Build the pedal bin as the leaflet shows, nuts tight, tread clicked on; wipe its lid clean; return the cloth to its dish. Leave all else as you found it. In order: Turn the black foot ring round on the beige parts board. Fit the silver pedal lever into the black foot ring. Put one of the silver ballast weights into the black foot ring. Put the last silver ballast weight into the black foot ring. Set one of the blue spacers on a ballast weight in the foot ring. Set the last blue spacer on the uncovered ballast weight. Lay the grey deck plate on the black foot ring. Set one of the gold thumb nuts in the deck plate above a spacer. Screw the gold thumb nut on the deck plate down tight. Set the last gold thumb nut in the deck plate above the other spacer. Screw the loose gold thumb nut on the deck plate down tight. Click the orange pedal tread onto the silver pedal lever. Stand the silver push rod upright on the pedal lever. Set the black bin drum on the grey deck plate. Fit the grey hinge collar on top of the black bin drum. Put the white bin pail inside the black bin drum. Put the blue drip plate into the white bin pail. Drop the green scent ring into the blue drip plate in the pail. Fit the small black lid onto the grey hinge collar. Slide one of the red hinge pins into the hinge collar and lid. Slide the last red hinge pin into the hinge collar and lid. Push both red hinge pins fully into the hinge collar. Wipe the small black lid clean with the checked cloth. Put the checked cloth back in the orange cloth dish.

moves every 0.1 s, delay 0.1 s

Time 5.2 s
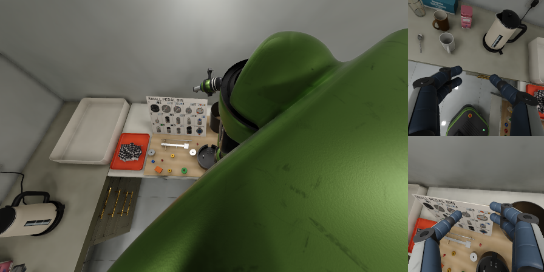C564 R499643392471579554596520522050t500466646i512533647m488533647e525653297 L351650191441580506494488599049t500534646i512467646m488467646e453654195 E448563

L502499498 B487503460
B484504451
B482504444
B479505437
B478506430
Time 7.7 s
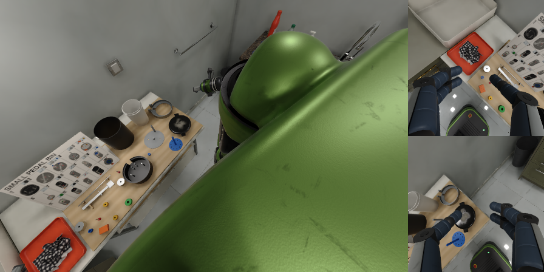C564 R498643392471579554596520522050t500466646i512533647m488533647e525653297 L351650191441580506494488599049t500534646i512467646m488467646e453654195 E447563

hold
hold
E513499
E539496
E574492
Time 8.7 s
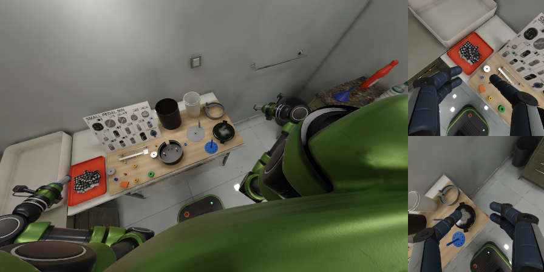C560 R590644364507579561591520463050t500466646i512533647m488533647e557654270 L353651283455580539552488585049t500534646i512467646m488467646e439655228 E482560

E569493
hold
hold
hold
hold
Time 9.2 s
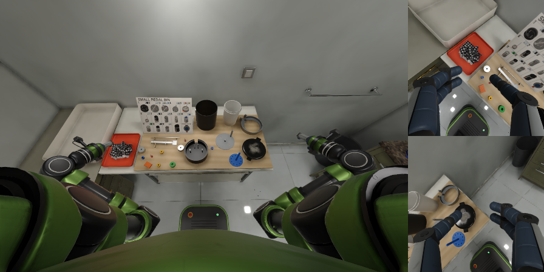C558 R625644330525579556576520438050t500466646i512533647m488533647e566655251 L375652324469580551575488565049t500534646i512467646m488467646e441656246 E500558

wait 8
R500502499 L500502499
R500509499e500509500 L500509499e500509500
R500518498e499518500 L500519498e501518500
R500526498e499526500 L500526498e501526500
R500528498e500529500 L500528498e500529500
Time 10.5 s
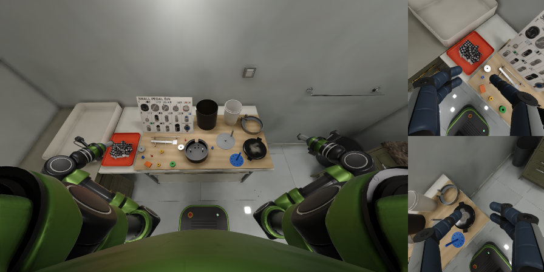C558 R625645330525579556576520438050t500466646i512533647m488533647e566654250 L375652325469580551575488565049t500534646i512467646m488467646e441655246 E500558

R500525499e501527501 L500524499e499528501
R500516499e502519501 L500516499e498520501
hold
hold
hold
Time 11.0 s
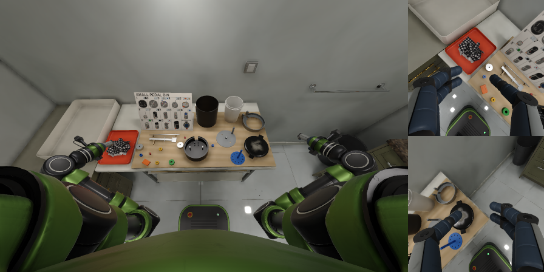C558 R625644330526579556576520438050t500466646i512533647m488533647e566655250 L375651324469580551575488565049t500534646i512467646m488467646e441656246 E500558

hold
L505503501499502500500t500494500i500505500m500505500
L511507504497505501500
L521512509495509501500i500505500m500505500
L530516513493512501500t500494500i500505500m500505500
L541521518491516502500i500505500m500505500
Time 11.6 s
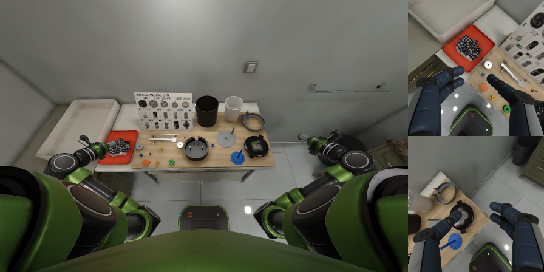C558 R625644330526579556576520438050t500466646i512533647m488533647e566655251 L379654326471582550579491561039t500528646i512472646m488472646e441656246 E500558

L550527522489520502500t500498499i500501500m500501500
L559532526486524503500t500493498i500505499m500505499
L565535530485526503500t500499500i500502500m500502500
L569537532484528504500t500495499i500504499m500504499
L571538533484529504500t500503501i500500501m500500501
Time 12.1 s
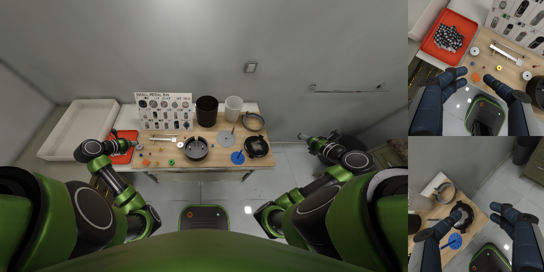C558 R625644330526579556576520438050t500466646i512533647m488533647e566655251 L400666336481589542593503536028t500522645i512477646m488477646e442656247 E500558

L572539533484529505500
L573539532485529507500
L574539532486529509500t500501500
L574539532487529510500
L574539533488529511500
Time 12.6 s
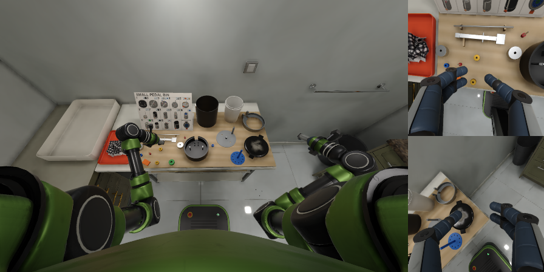C558 R625644330526579556576520438050t500466646i512533647m488533647e566655250 L429681349486595528599516497030t500524646i512477647m488477647e441655255 E500558

L573538532489529511500
L569536530490527511500
L563533527491525510500
L554528523492521509500
L544523519493518507500
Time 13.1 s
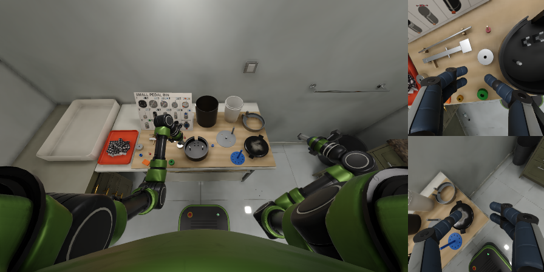C558 R625644330526579556575520437050t500466646i512533647m488533647e566655250 L455696362480596520587527459030t500524645i512477647m488477647e446652271 E500558

L533517514495513505500
L523512509497510503500
L513506505498506502500
hold
L502500500
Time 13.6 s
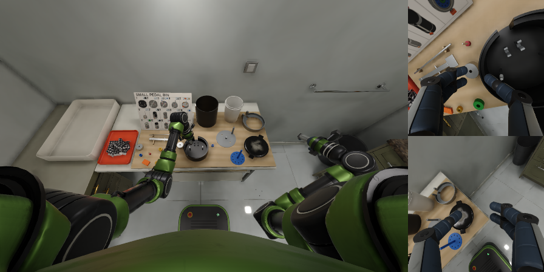C558 R625644330525579556575520438050t500466646i512533647m488533647e565655250 L467702367476596517577529444030t500524645i512477647m488477647e451647281 E500558

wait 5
L499500500
hold
hold
hold
L501503502
L503507506
